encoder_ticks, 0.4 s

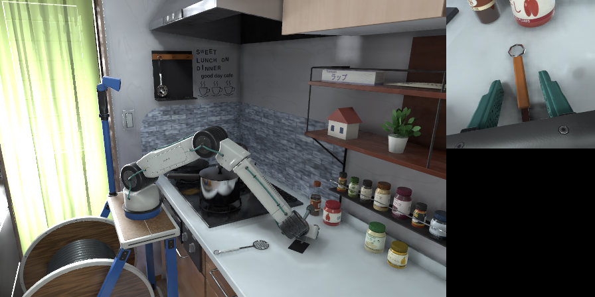R joints 54 56 77 70 64 53, 820 -527 4, 75 40 -53, 47 -88 0, 46. Camera -9 -1406 696, 42 86 -28, 90 -44 0
2668,2688,2929,2844,2772,2654,46

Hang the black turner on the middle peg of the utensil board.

2667,2686,2933,2848,2768,2654,6
